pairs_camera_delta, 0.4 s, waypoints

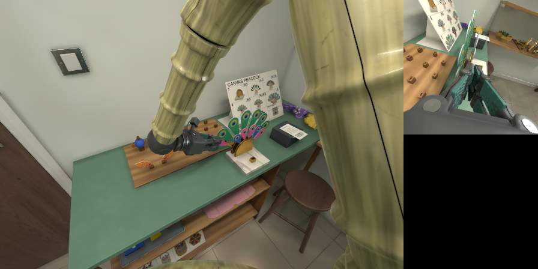R 54 33 641, 76 7 65, 52 54 -66, 2. Base. Head 0 39. Camera 597, 0 -78 -63

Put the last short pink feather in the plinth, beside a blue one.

position x=+26 y=+7 z=+25 rotation rx=-0.2 ry=+0.2 rz=+0.1 grip=-2 | base forward=+0 left=+0 turn_left=+0.0
